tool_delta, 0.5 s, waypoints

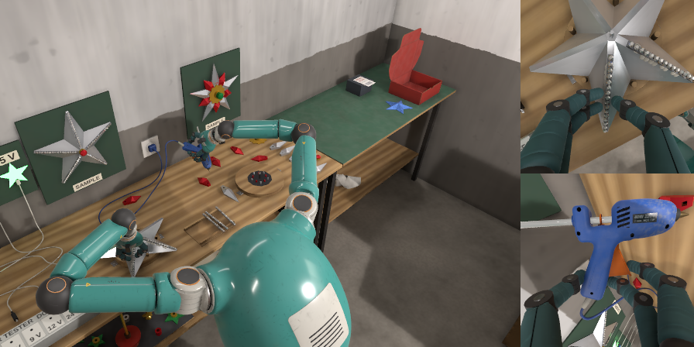R -267 1050 1470, -66 67 33, 28 63 -73, 40, tips 0 -38 146, 12 35 147, -12 3 147. L -421 1150 981, -10 97 24, 98 6 17, 10, tips 0 14 145, 12 -13 146, -12 -13 146. Base. Camera 1223, 1 62 78, 100 -2 0

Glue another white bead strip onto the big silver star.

R500500499500500500485t500517497i500491499m500480489 L550553444500495488508t500504500i500497500m500497500 B500500500
